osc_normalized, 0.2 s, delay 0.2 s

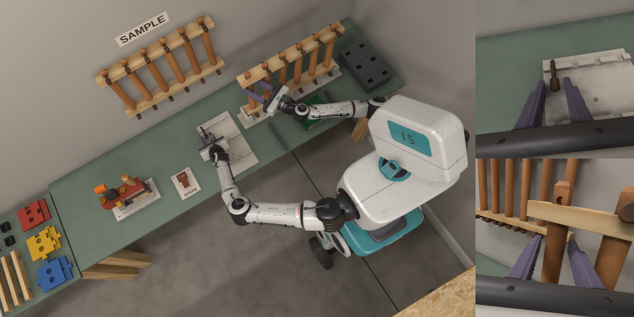R 686 208 291, 89 46 0, 46 -89 0, 48. L 686 460 25, 77 1 -64, 1 -100 -1, 32. Base. Camera -54 480 1631, 33 -6 -94, -48 -87 -12

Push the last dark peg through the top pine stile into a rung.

[0.004, 0.003, 0.003, 0.000, 0.000, 0.000, 0.25, 0.000, 0.000, 0.000, 0.000, 0.000, 0.000, 0.50, 0.000, 0.000, 0.000]
